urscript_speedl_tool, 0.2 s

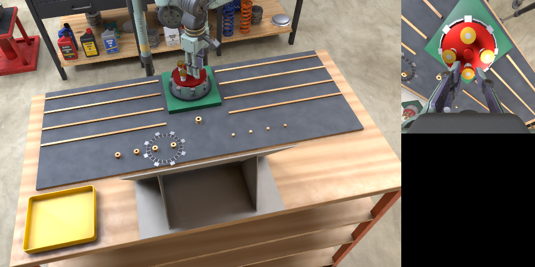R -37 786 890, 0 100 0, 56 0 83, 30. Base. Camera 926, -2 79 61, 100 3 0

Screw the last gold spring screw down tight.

speedl(in_tool([0.000, 0.000, 0.000, 0.00, -0.01, -2.23]), a=5)
rq_move(191)
set_base([0.000, 0.000, 0.00])
